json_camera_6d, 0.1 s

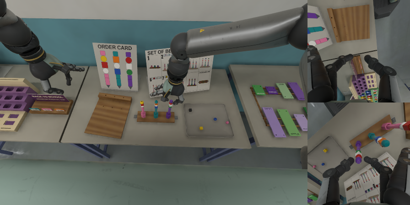R 87 -10 672, 0 53 85, -87 -42 26, 24, tips 0 -21 145, 23 100 132, 0 21 147, -23 100 132. L -362 -64 542, 1 52 86, -33 81 -48, 27, tips 0 23 144, 23 -100 131, 0 -22 146, -23 -102 129. Base. Head 2 59. Camera 765, 0 -52 -86
{"right": {"position": [0.087, -0.010, 0.672], "rotation": [-0.499, 0.733, -0.463, -0.866, -0.424, 0.263], "gripper": 0.024, "thumb": [0.000, -0.021, 0.145], "index": [0.023, 0.100, 0.132], "middle": [0.000, 0.021, 0.147], "ring": [-0.023, 0.100, 0.132]}, "left": {"position": [-0.362, -0.064, 0.542], "rotation": [0.943, 0.280, -0.177, -0.332, 0.809, -0.485], "gripper": 0.027, "thumb": [0.000, 0.023, 0.144], "index": [0.023, -0.100, 0.131], "middle": [0.000, -0.022, 0.146], "ring": [-0.023, -0.102, 0.129]}, "base": [0.000, 0.000, 0.000], "head": [0.035, 1.023]}

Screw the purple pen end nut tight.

{"right": {"position": [0.086, -0.010, 0.671], "rotation": [-0.050, 0.847, -0.530, -0.999, -0.044, 0.023], "gripper": 0.024, "thumb": [0.000, -0.021, 0.145], "index": [0.023, 0.102, 0.130], "middle": [0.000, 0.021, 0.147], "ring": [-0.023, 0.102, 0.130]}, "left": {"position": [-0.362, -0.064, 0.543], "rotation": [0.943, 0.281, -0.176, -0.331, 0.809, -0.485], "gripper": 0.027, "thumb": [0.000, 0.023, 0.144], "index": [0.023, -0.103, 0.129], "middle": [0.000, -0.022, 0.146], "ring": [-0.023, -0.102, 0.129]}, "base": [0.000, 0.000, 0.000], "head": [0.034, 1.023]}
